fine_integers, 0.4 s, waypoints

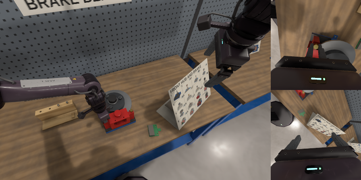R 443 -236 521, 29 0 -96, 94 -19 28, 110. L 457 173 132, 0 0 -100, 84 55 0, 16. Base. Head 0 50. Camera 132 -2 787, 64 0 -77, 0 -100 0
44344,-23591,52130,22672,18653,3354,11000,45720,17279,13235,-14908,-27640,50,1603,0,0,0,-6,8789

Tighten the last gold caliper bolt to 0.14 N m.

44379,-23557,52137,22672,18654,3354,11000,45746,17402,13176,-25390,-18488,-20,4,1,1,-2,-1,8789
